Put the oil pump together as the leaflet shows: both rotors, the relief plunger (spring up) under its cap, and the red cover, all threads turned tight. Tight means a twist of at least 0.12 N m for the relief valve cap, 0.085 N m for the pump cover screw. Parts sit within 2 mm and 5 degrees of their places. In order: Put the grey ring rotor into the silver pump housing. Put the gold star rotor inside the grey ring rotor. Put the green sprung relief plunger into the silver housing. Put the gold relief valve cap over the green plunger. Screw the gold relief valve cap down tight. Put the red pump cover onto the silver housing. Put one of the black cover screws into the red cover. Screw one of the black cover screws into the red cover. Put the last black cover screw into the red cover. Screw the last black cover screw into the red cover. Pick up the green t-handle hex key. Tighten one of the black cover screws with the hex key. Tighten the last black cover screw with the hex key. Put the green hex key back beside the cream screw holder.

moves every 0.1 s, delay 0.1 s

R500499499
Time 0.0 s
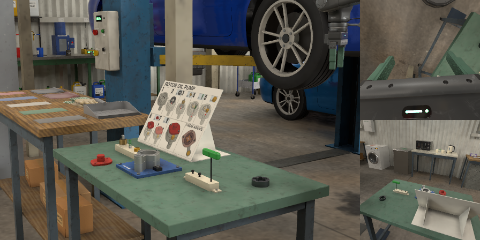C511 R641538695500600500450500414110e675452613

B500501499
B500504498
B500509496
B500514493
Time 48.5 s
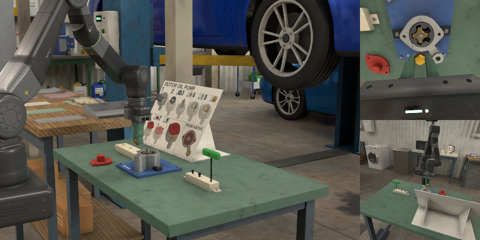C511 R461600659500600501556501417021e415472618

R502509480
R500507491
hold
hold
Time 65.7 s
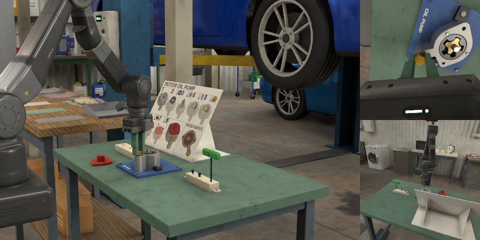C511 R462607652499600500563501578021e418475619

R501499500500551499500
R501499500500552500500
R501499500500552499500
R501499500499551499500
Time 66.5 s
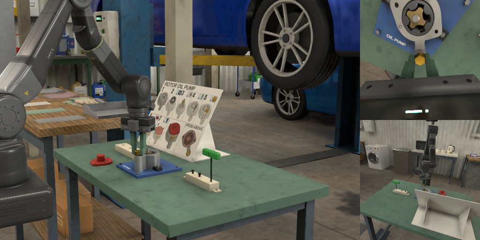C511 R462608652499600500592501461021e418475619

hold
R500499499
hold
hold
hold
R500499499500500500511
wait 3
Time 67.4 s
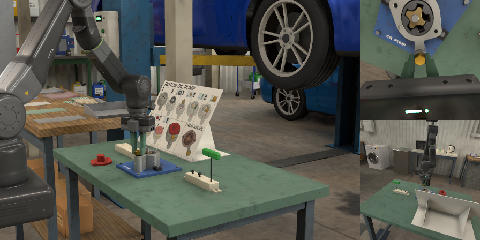C511 R462608652500600500592500461032e418475619

R499500499500498500500
R500499499500480500500
R500499499500460500500
R500499499501449500500
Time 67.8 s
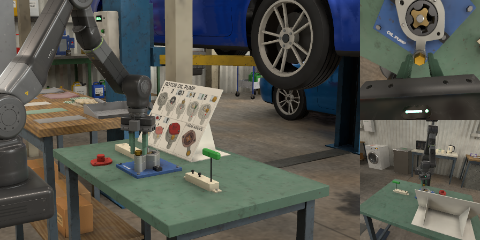C511 R462607652499600500598500481032e418475619

R500499500501447500500
R500499499500447500500
R500499499500446500500
R499499499500446500500
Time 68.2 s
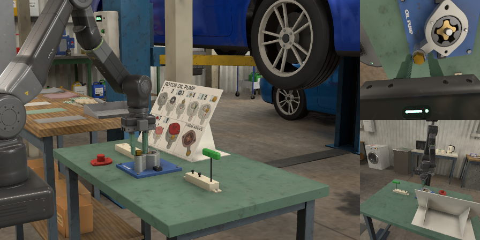C511 R462607652499600500583501556032e418475619

R499499499500447500500
R499499499500447500500
R500499499501447500500
R500500499501446500500
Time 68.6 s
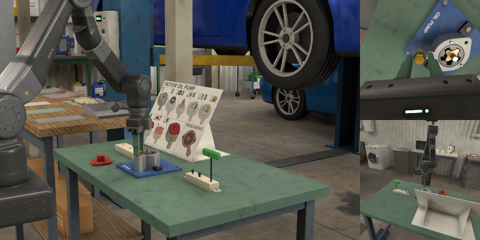C511 R462607652500600500517500599032e418475619

R500500499500446500500
R499499499500447500500
R499499499500447500500
R500499499500447500500
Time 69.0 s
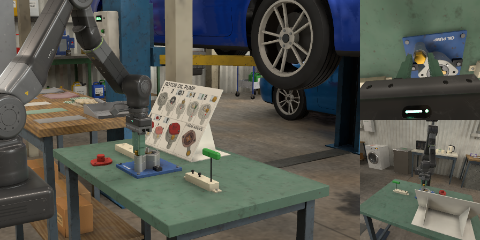C511 R462607652500600500433500574032e418475619

R500499499500447500500
R500499499500446500500
R499499499500446500500
R499500500500447500500
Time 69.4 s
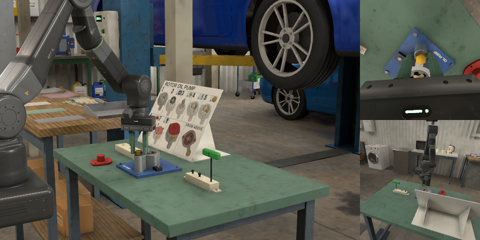C511 R462607652500600499400500503032e418475619

R500500499500448500500
R500499499500458500500
R500499499501471500500
R499499499501484500500
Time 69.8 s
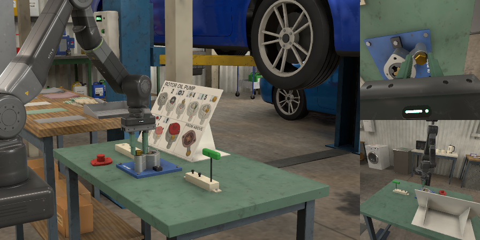C511 R463607652500600499415500447032e418475619

hold
hold
R500499499500500500468
hold
hold
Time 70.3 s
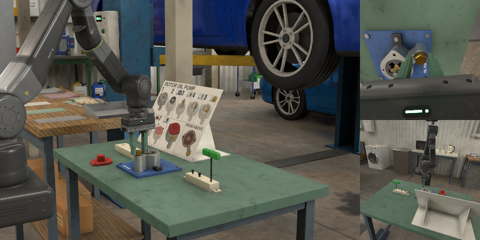C511 R462607652500600500420500440032e418474619

hold
hold
hold
R501500501500503499500
R501500501500520499500
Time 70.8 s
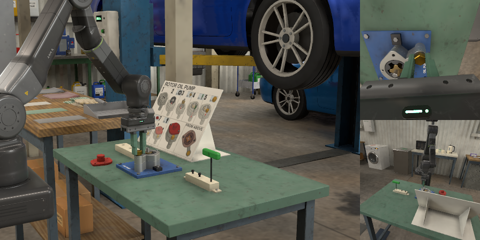C511 R462607652500600500420499440021e418475619

R501500501500539499500
R501500501500548499500
R501500501500551499500
R501500501500552499500
